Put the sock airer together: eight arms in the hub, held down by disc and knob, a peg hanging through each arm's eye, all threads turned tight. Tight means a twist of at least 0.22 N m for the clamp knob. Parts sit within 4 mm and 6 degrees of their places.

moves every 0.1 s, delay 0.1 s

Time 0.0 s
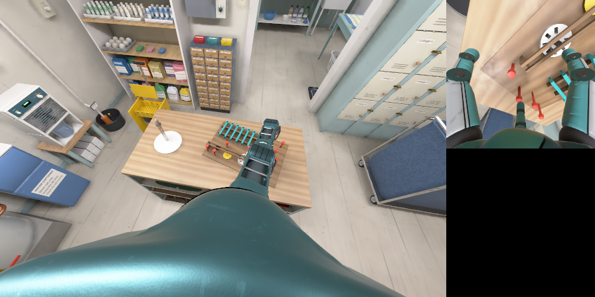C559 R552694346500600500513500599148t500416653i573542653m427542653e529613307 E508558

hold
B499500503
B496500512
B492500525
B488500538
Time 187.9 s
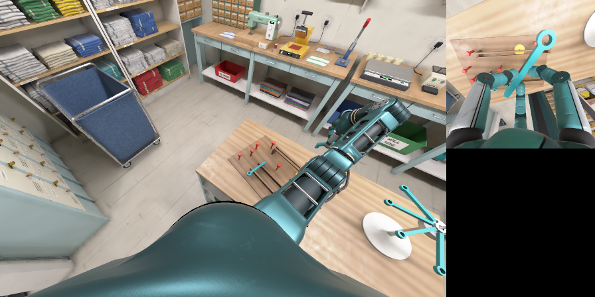C556 R617630347507600500505500400022t500486652i520512652m482511652e561594293 E503555

B500500584
B500500582
B500500579
B500500576
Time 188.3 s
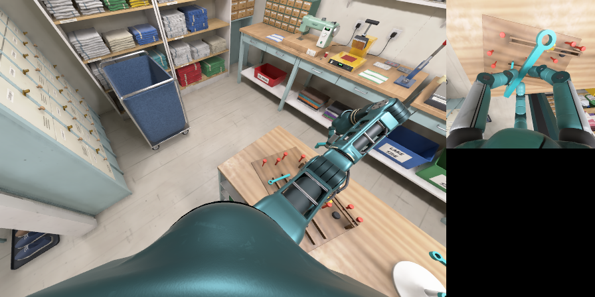C556 R617630347507600500505500400022t500486652i520512652m482511652e562594293 E503555

B500500572
B500500567
B500500562
B500500555
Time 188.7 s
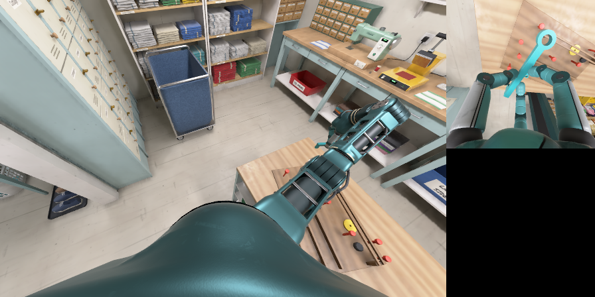C556 R617630347507600500505500400022t500486652i520512652m482511652e564594291 E503555

B500500548
B500500542
R501500499 B500500535
B500500527
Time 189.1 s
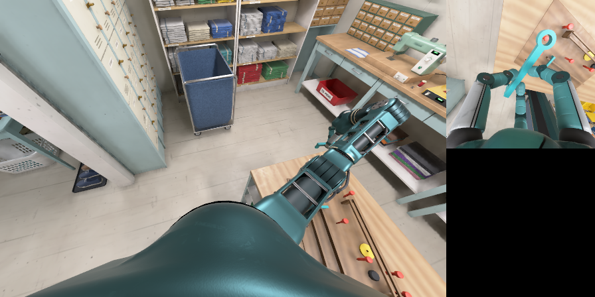C556 R617630347507600500505500400022t500486652i520512652m482511652e563594292 E503555

R501499499 B500500519
B500500511
R501500498 B499500504
B494500502
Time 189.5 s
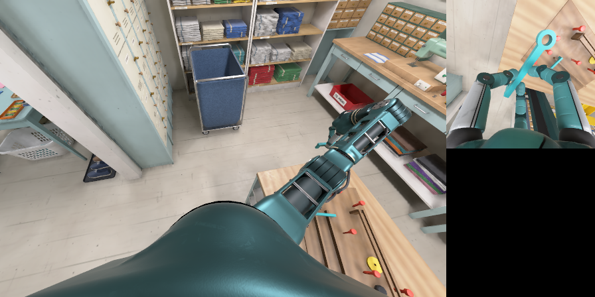C556 R617630346507600500505500400022t500486652i520512652m482511652e564594291 E503555

R500500499 B487500505
B479500510
B471500515
B464500518
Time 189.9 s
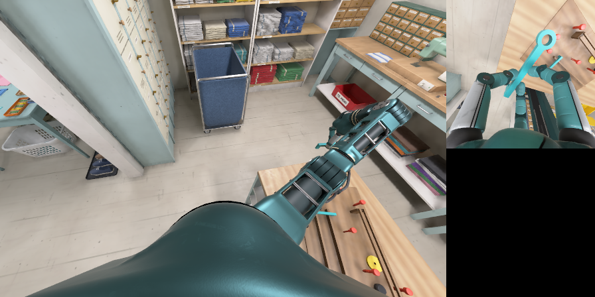C556 R617631346507600500505499400022t500486652i520512652m482511652e563594289 E503555

B458499521
R499499499 B451499525
B446499526
B441499528
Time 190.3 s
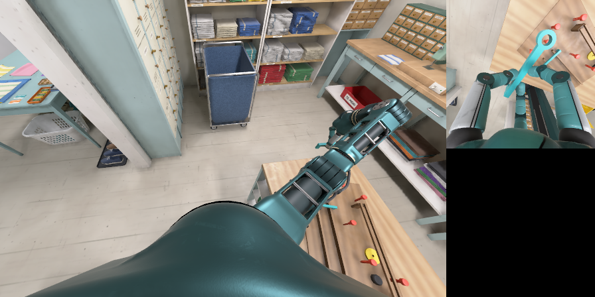C556 R617630346507600500505500400022t500486652i520512652m482511652e563594288 E503555

B436498531
B433498533
B430498534
B429498534
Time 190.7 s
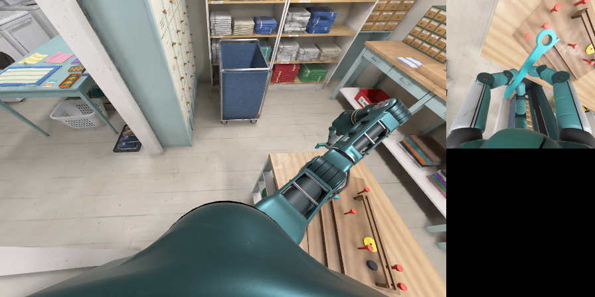C556 R617630346507600500505500400022t500486652i520512652m482511652e563594288 E503555

B427498535
B427498535
B427497535
R500500500 B429497535
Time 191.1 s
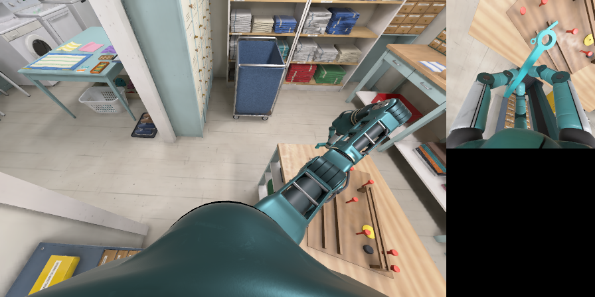C556 R617630346507600500505500400022t500486652i520512652m482511652e563594288 E503555

B432498532
B435498529
B439498529
B443498527
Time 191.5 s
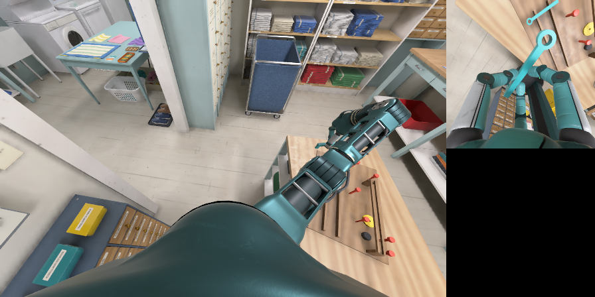C556 R617630346507600500505500400022t500486652i520512652m482511652e563594289 E503555

B449499523
R500500501 B455499520
B461499519
R501501501 B469499516
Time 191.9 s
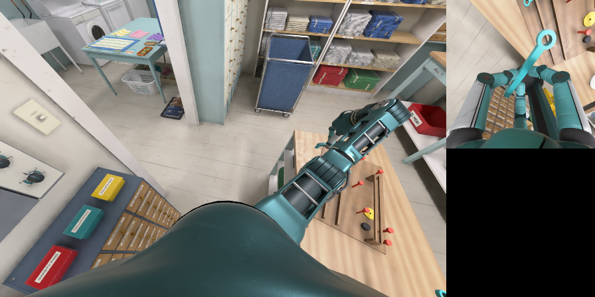C555 R617630347507600500505500400022t500486652i520512652m482511652e563594291 E503555

B476499511
B484499507
B491500503
B497500499
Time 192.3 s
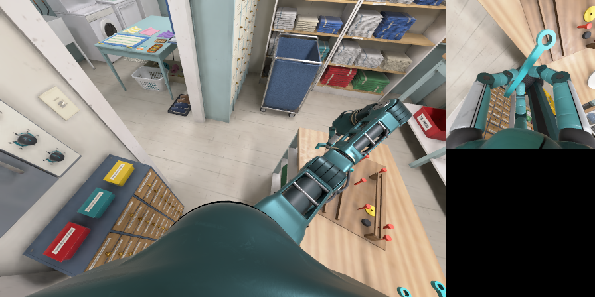C555 R617630346507600500505500400022t500486652i520512652m482511652e564594292 E503555

B500500492
B501500483
B501500474
R501499498 B500500465
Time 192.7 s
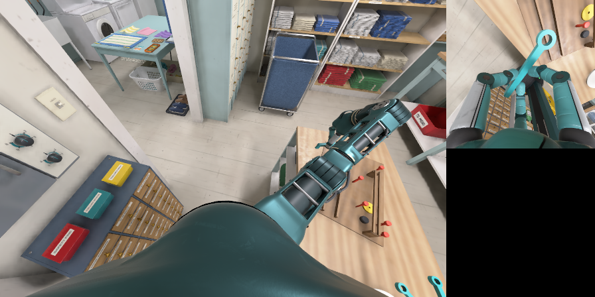C556 R617630346507600500505500400022t500486652i520512652m482511652e565594290 E503555

B500500456
R501499498 B501500448
B501500441
R501500500 B501500435
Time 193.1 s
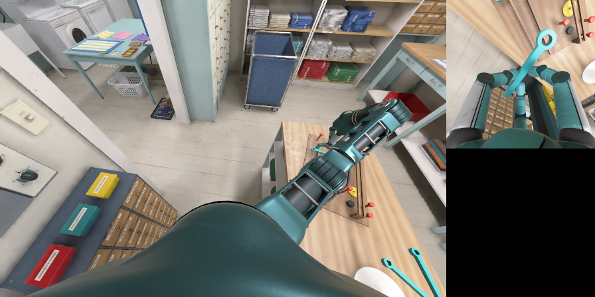C556 R617630346507600500505500400022t500486652i520512652m482511652e564594291 E503555

B501500430
B501500425
B501499421
B501499419
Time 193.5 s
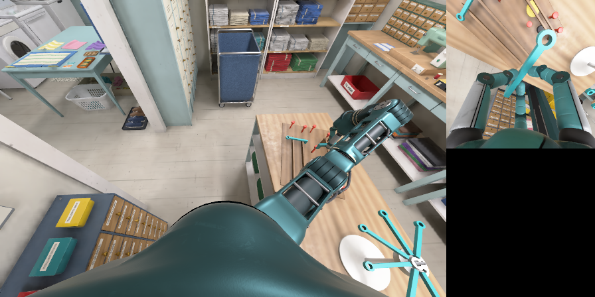C556 R618630346507600500505500400022t500486652i520512652m482511652e564594291 E503555

B501499417
B501499417
B501499416
B501499419
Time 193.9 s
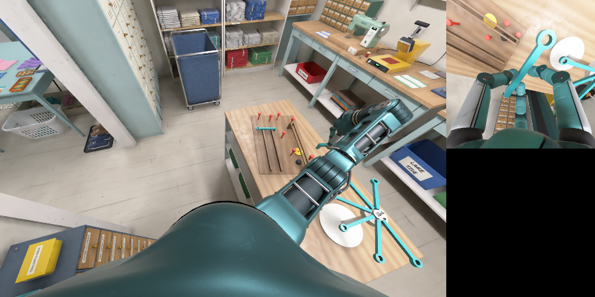C556 R618630346507600500505500400022t500486652i520512652m482511652e564594291 E503555

B500499421
B500499424
B501499429
B501499435
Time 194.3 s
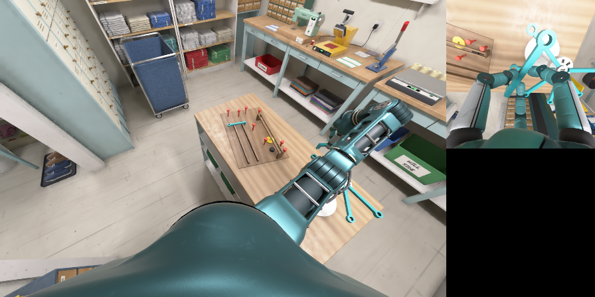C556 R617630346507600500505500400022t500486652i520512652m482511652e566594289 E503555

B500499441
R499500501 B500499449
B500499456
B500499465
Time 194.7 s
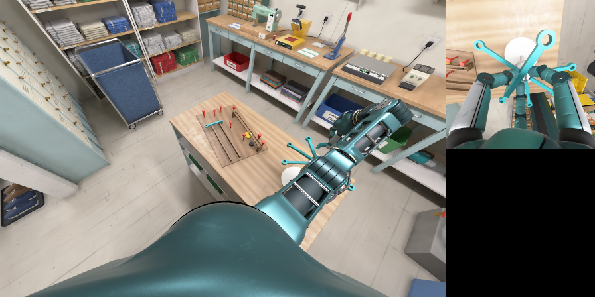C556 R617630346507600500505500400022t500486652i520512652m482511652e564594291 E503555

R499500501 B500499473
B500499482
B500499491
R498499501
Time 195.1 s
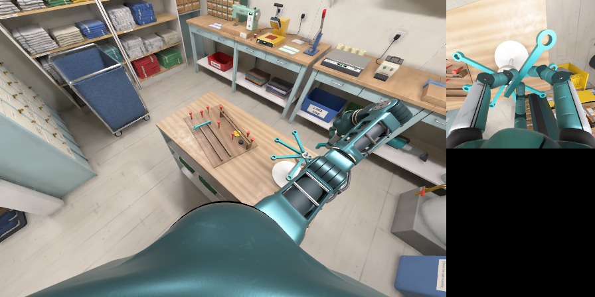C556 R617630346507600500505500400022t500486652i520512652m482511652e564594291 E503555

hold
hold
hold
hold
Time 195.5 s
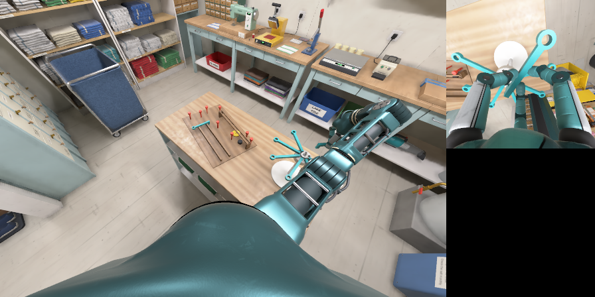C556 R617630346507600500505500400022t500486652i520512652m482511652e564594291 E503555

R500510501 B500500500
R499522501
R499531502
R499532502500501500500
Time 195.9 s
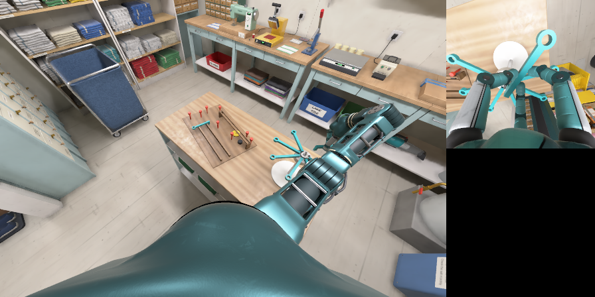C556 R617638347507600500505500400022t500486652i520512652m482511652e563597291 E503555

R500524501
R500514500
hold
hold
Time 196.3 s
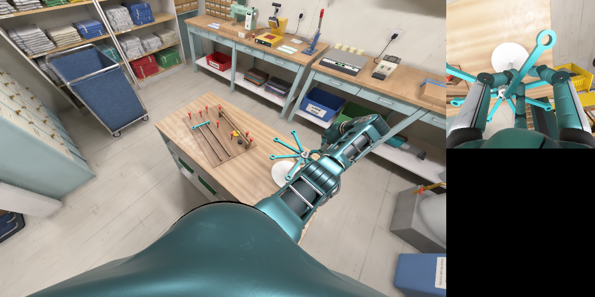C556 R617645347507600500505500400022t500486652i520512652m482511652e562599290 E503555

R500500500
hold
hold
hold
R500502501499498498500
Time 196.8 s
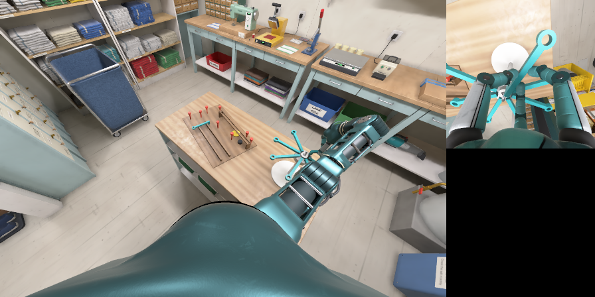C556 R617645347507600500505500400022t500486652i520512652m482511652e562600290 E503555

R500504501498497497500
R500505501
R501505500500499499500
R500504500
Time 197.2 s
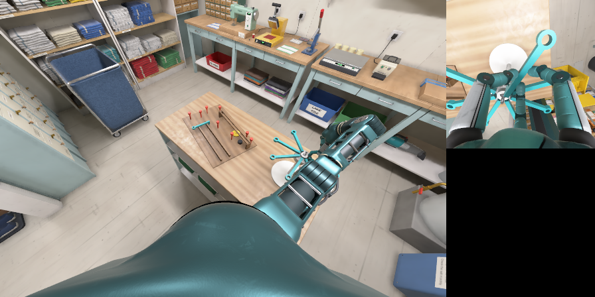C556 R617647347510600498507498400022t500486652i520512652m482511652e561600291 E503555

R500503500
R499503500
R498503500
hold
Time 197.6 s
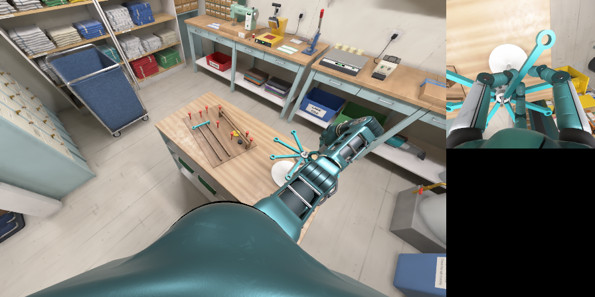C556 R617648347510600499508498400022t500486652i520512652m482510652e561601291 E503555

R500501500
hold
hold
hold
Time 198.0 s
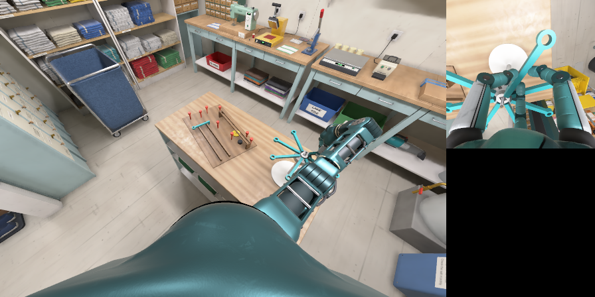C556 R617649347510600499508498400022t500486652i520512652m482510652e561601290 E503555

R500502500501500501500
R501506499502500501500
R501508499502501502500
R501509499
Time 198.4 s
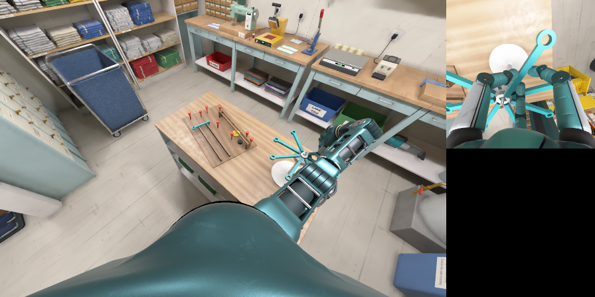C556 R617651347509600500508500400022t500486652i520512652m482510652e561602289 E503555

R501507500500501501500
R500505500
hold
R500501500
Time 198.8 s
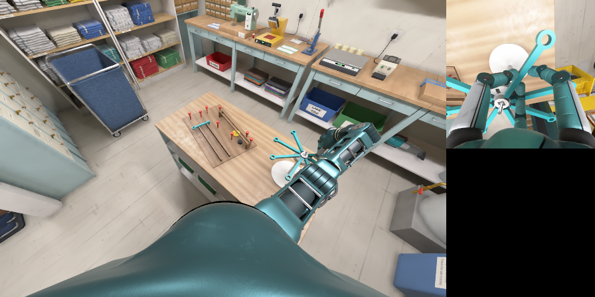C556 R617653347507600501506500400022t500486652i520512652m482510652e562601289 E503555

hold
hold
hold
Rt500500501i499500500m499500500
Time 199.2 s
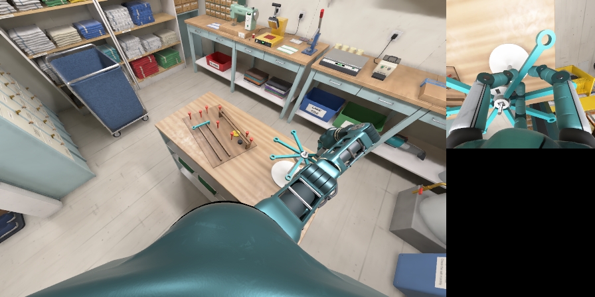C556 R617653347507600501506500400022t500486652i520512652m482510652e562601290 E503555

R500500500500499500500t500501500m501500500
Rt500499500i501501500m499500500
R500500500500500500500t500499499i502501500m498501500
Rt500498499i503502500
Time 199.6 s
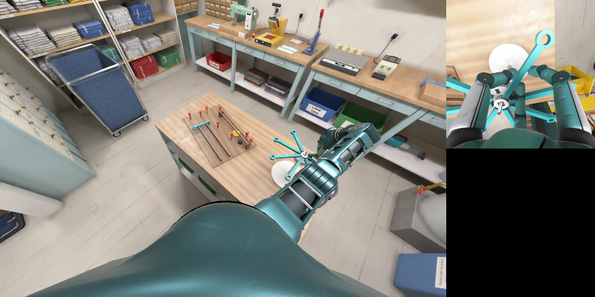C556 R617653347507600501507500400024t500484653i521512653m481511652e562601289 E503555

Rt500498499i503502500m497502500
R500496500i502501500
R499492500t500495500i499500500m499501500
R497483502t500495501i498499500m501500501
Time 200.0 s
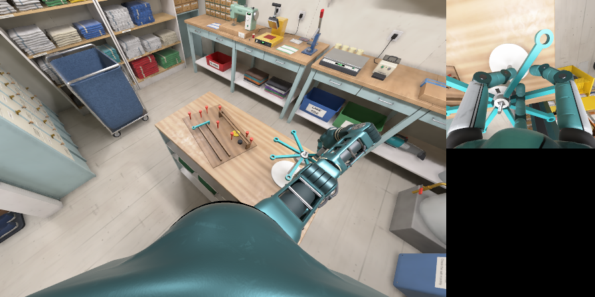C556 R617652347507600501507500400030t500482652i524514653m479512652e562601289 E503555

R489476504500498501500i497498500
R471472511500494500500t500498500m501499500
R452475517500491500500
R440480522499488500500t500499500
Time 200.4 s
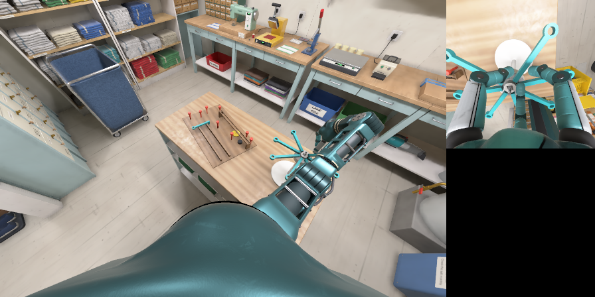C556 R605641351507600502515501401030t500477652i521512653m480512652e556605292 E503555

R437485523499487501500
R443494521499489501500
R453502517500492501500
R470509511500495501500
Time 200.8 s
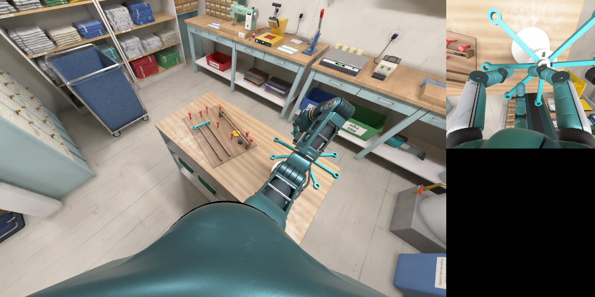C556 R582638360507600502530500405030t500477652i520512653m480512652e546612297 E503555

R485511506
R495508502
R499503501500499500500
hold
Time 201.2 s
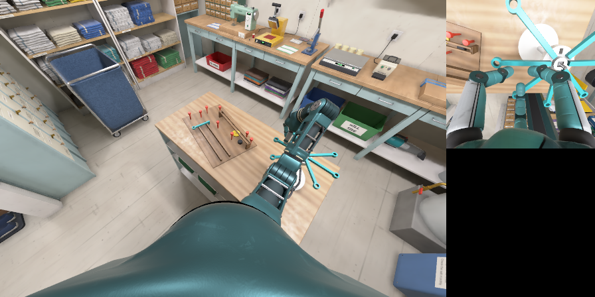C556 R578641361506600502532500405030t500477652i520512653m480512652e543614298 E503555

R500500500500500500500
hold
B500500505
B500500514
B500500526
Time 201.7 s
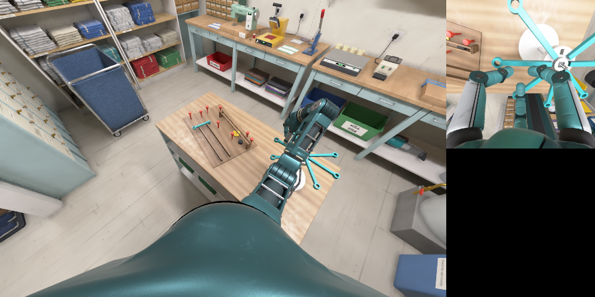C556 R578641361506600502532500405030t500477652i520512653m480512652e544614298 E503555

R498500500 B500500537
B500500546
R498500501 B500500554
B500500561
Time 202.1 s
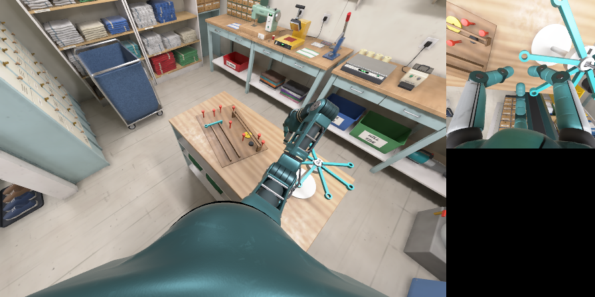C556 R578641361506600502532500405030t500477652i520512653m480512652e543614298 E503555

B500500569
R499499500 B500500574
B500500578
B500500580
